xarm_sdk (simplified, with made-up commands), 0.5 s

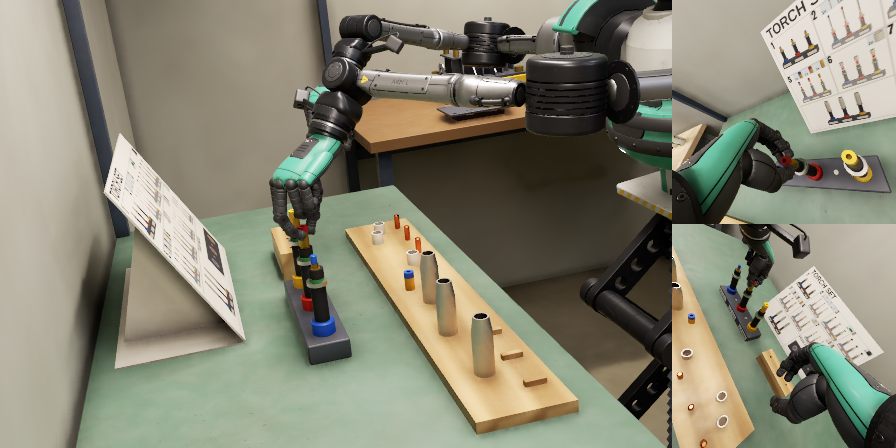R 530 -288 183, 0 0 -100, 85 52 0, 29, tips 15 25 124, 23 69 126, 6 69 125, -10 40 66, -21 39 59. L 647 2 141, 0 1 -100, -90 -43 0, 7, tips 15 -36 124, 24 -58 125, 6 -57 124, -9 -40 59, -21 -40 53. Base. Camera 774 1106 519, -15 -93 -32, -97 20 -12
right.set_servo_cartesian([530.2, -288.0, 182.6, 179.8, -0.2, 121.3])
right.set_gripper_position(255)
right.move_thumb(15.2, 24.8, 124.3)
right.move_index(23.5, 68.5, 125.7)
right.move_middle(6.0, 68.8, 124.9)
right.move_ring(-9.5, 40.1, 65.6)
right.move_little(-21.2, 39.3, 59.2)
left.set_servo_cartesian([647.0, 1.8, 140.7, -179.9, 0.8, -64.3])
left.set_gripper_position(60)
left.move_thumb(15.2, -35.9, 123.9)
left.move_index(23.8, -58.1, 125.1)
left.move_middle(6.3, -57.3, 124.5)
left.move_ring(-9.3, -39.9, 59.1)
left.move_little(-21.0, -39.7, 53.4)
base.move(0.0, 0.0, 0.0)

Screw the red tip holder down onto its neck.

right.set_servo_cartesian([530.4, -288.0, 182.4, 179.8, -0.2, 121.3])
right.set_gripper_position(257)
right.move_thumb(15.3, 24.6, 124.4)
right.move_index(23.3, 68.5, 125.7)
right.move_middle(6.0, 68.9, 124.9)
right.move_ring(-9.6, 40.3, 66.0)
right.move_little(-20.9, 39.2, 59.2)
left.set_servo_cartesian([646.1, 2.8, 140.4, -180.4, 0.2, -124.0])
left.set_gripper_position(0)
left.move_thumb(16.6, -48.8, 119.4)
left.move_index(22.3, -51.1, 122.8)
left.move_middle(6.1, -51.7, 121.9)
left.move_ring(-10.4, -41.0, 56.8)
left.move_little(-21.3, -41.5, 51.3)
base.move(0.0, -0.1, 0.0)
